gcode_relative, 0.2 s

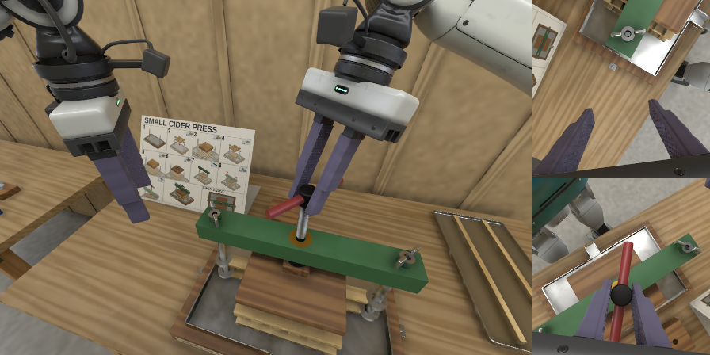R 389 -58 1077, -19 29 -94, 83 56 0, 27. L 419 209 1053, -1 -1 -100, -93 -37 1, 78. Base. Head 0 38. Camera 157 0 1297, 79 0 -62, 0 -100 0

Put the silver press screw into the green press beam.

T1 G91 G1 X-0.1 Y-0.2 Z-6.5 A0.0 B0.0 C0.0 S0.0
